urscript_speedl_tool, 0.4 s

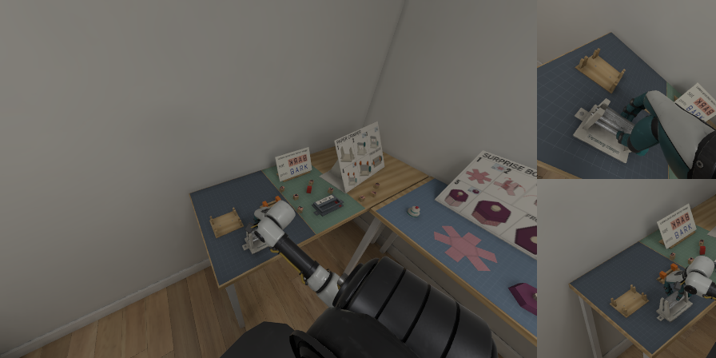R -25 657 466, -1 100 0, -48 0 88, 23, tips 15 28 124, 23 66 125, 7 66 125, -10 43 56, -22 42 51. Base. Head -41 39. Camera 731, 0 64 77, 100 0 0

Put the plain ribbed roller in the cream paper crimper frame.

speedl(in_tool([0.002, 0.000, 0.012, 0.00, 0.00, 0.00]), a=5)
rq_move(182)
set_thumb([-0.004, -0.058, 0.016])
set_index([0.004, 0.034, 0.008])
set_middle([0.001, 0.034, 0.011])
set_ring([0.000, 0.000, 0.000])
set_little([0.000, 0.000, 0.000])
set_base([0.000, 0.000, 0.000])
set_head([0.00, 0.00])
